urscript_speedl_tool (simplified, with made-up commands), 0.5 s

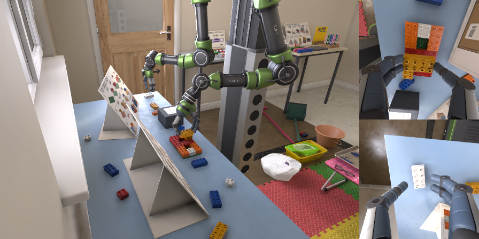R -207 596 1565, 0 100 0, 57 0 -82, 46, tips 0 -32 146, 12 30 146, -12 31 146. L 34 568 952, 2 100 0, -89 1 -45, 58, tips 0 37 145, 12 -38 146, -12 -38 146. Base. Camera 660, 0 47 88, 100 -1 0

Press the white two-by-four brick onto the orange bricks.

right: speedl(in_tool([0.000, 0.000, 0.001, 0.00, 0.00, 0.00]), a=5)
right: rq_move(163)
right: set_thumb([0.000, 0.000, 0.000])
right: set_index([0.000, 0.000, 0.000])
right: set_middle([0.000, 0.000, 0.000])
left: speedl(in_tool([-0.005, -0.005, 0.045, 0.01, 0.01, 0.00]), a=5)
left: rq_move(168)
left: set_thumb([0.000, 0.000, 0.000])
left: set_index([0.000, 0.000, 0.000])
left: set_middle([0.000, 0.000, 0.000])
set_base([0.000, 0.000, 0.000])
